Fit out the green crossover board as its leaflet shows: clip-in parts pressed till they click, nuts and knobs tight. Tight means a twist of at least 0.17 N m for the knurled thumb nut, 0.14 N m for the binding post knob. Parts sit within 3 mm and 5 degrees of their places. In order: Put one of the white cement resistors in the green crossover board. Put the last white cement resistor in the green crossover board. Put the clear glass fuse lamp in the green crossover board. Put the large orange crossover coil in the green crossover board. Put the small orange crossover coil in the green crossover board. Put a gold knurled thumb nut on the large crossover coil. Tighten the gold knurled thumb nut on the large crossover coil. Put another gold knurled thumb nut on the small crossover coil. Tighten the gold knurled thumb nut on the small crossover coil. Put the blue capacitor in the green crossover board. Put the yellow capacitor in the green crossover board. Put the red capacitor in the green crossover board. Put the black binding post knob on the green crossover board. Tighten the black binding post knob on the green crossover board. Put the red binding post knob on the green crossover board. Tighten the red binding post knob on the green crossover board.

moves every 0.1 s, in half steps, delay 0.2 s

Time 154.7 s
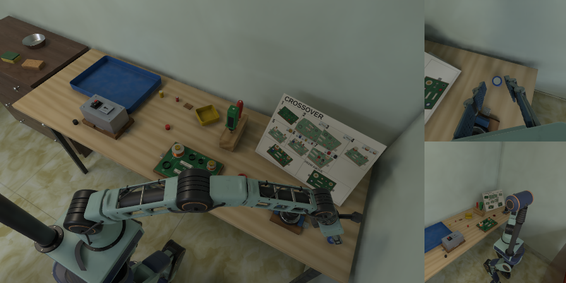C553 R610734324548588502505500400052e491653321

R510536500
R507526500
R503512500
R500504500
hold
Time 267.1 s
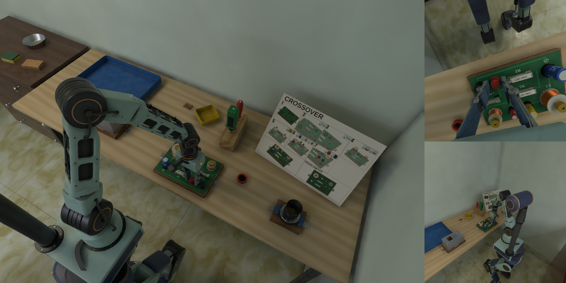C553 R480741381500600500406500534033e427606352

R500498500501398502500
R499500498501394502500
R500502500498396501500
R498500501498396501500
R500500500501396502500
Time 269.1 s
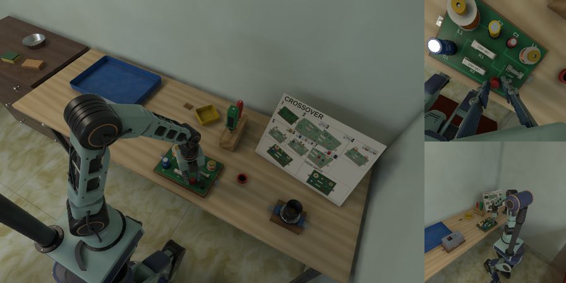C553 R480740381500600500587500549033e438606338

R502500499500396500500
R499500498501396502500
R500500500498402501500
R501500502500440500500
hold
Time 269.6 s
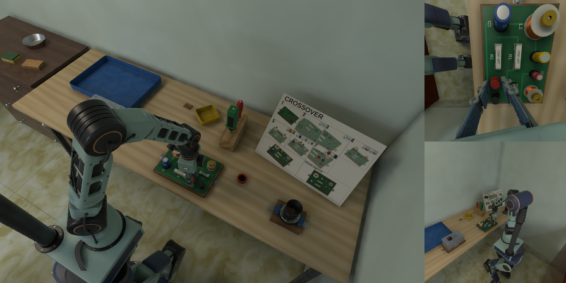C553 R480740381500600500506500600033e442607334

R499500498500498500500
R500500500500500500467
hold
hold
hold
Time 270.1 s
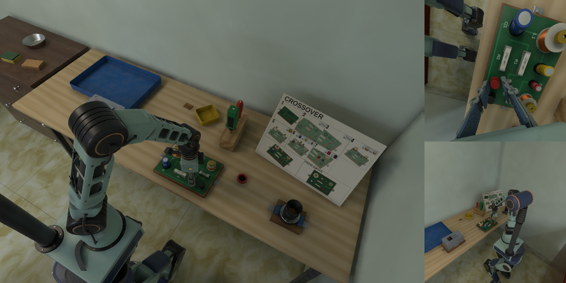C553 R480740381500600500498500600024e442607334

R500500500
hold
R500500500500508500500
R500500500500544500500
R500500500500582500500
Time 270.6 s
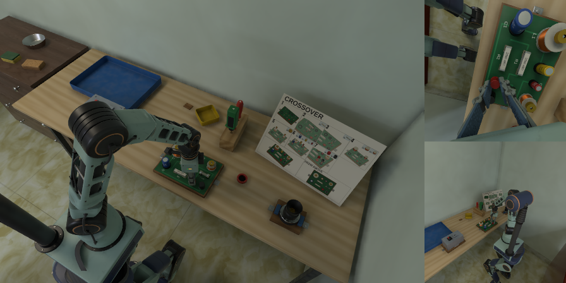C553 R480740381500600500500500600023e442606334

R500500500500598500500
R500500500500602500500
R500500500499602498500
R500500500499602498500
R500500500502600499500
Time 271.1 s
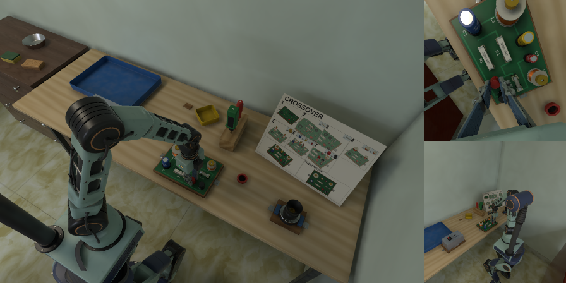C553 R480740381500600500578500563023e439606337

R500500500502600499500
R501500502499602498500
R501502502499602498500
R501502502500602497500
R501502502500602497500
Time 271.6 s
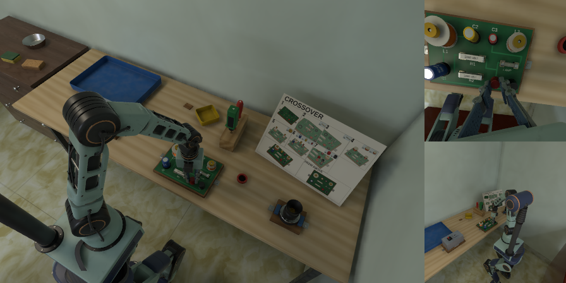C553 R480740381499600500596501471023e436606341

R501502502500602497500
R501502502500602497500
R501502502499602498500
R503502500500600500500
R503502500500602497500
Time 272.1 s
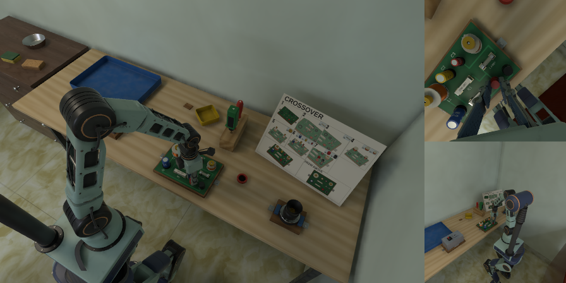C553 R480741381500600500539500408023e434606344

R503502500500602497500
R503502500499602498500
R503502500499602498500
R502502499500602497500e495500506
R500502500502604499500
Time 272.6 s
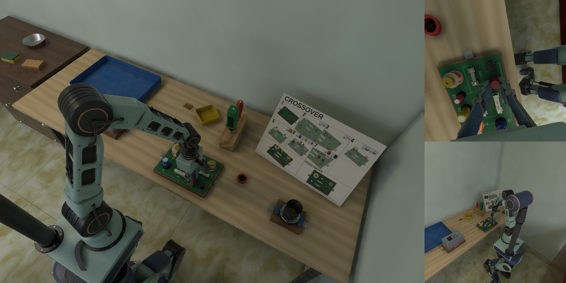C553 R480741381500600500439500421023e431606348

R500502503502602499500
R501502502500598500500
R501500502500572500500
R500500500500540500500
hold
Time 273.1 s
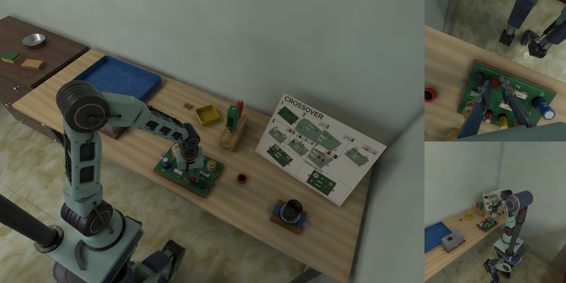C553 R480741381500600500400500492023e429606350

R502500499500506500500
hold
hold
R502500499500502500511
hold
hold
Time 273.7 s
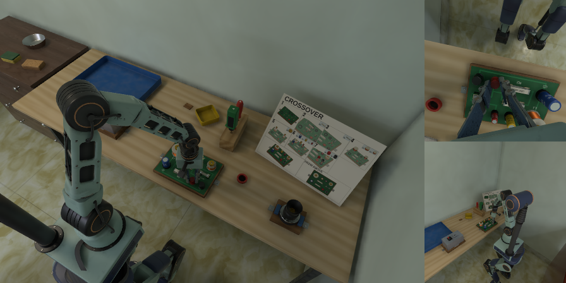C553 R480741381500600500400500504023e429606351

hold
R498490501499496498500
R498470501499484498500
R500454500500474500540
R500446500501470502540
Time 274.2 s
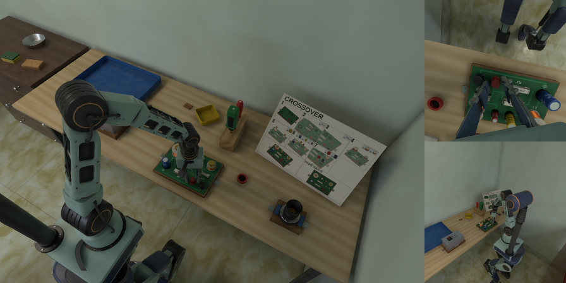C553 R480738381500600500400500499034e427605349

R500442500498468501540
R500442500498468501540
R500442500500468500535
R502442499500468500500
R500448500498472501500
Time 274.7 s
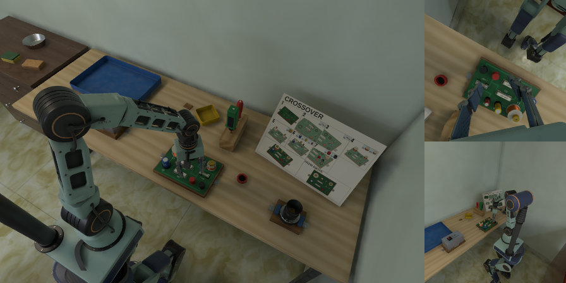C553 R480722381500600500405500469083e421602338

R500458500498476501500
R500472500500484500500
hold
hold
hold
